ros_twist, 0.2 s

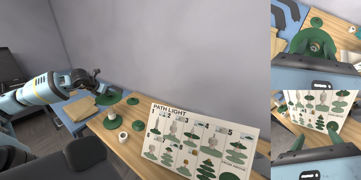R 410 -139 976, 50 67 -55, 80 -60 0, 80. L 423 535 1064, 68 18 -71, 25 -97 1, 55. Base. Head 43 29. Camera 171 62 1362, 64 60 -48, 68 -73 0

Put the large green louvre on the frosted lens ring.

right_twist: {linear: {x: 0.000, y: 0.000, z: 0.000}, angular: {x: 0.00, y: 0.00, z: 0.00}}
right_gripper: {position: 0.080}
left_twist: {linear: {x: 0.002, y: 0.000, z: -0.056}, angular: {x: 0.00, y: 0.00, z: 0.00}}
left_gripper: {position: 0.049}
cmd_vel: {linear: {x: 0.000, y: 0.000}, angular: {z: 0.00}}
head: {pan: 0.00, tilt: 0.00}
